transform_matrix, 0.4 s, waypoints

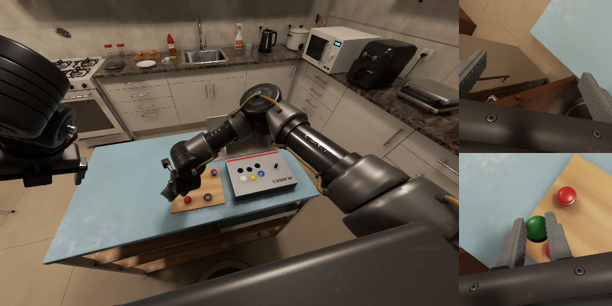R 471 143 117, 40 40 -82, 71 -70 1, 23. L 382 355 381, 5 62 -78, 41 -73 -55, 110. Base. Camera 126 -16 679, 64 -14 -75, -22 -98 0
right matrix: 0.574 0.713 0.402 0.471 0.589 -0.701 0.402 0.143 0.568 0.006 -0.823 0.117; gripper: 0.023
left matrix: 0.912 0.408 0.050 0.382 0.293 -0.729 0.619 0.355 0.289 -0.549 -0.784 0.381; gripper: 0.110
base: 0.000 0.000 0.000

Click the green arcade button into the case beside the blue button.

right matrix: 0.666 0.584 0.465 0.490 0.482 -0.812 0.329 0.052 0.570 0.005 -0.822 0.143; gripper: 0.000
left matrix: 0.913 0.405 0.046 0.382 0.294 -0.732 0.614 0.354 0.283 -0.547 -0.788 0.380
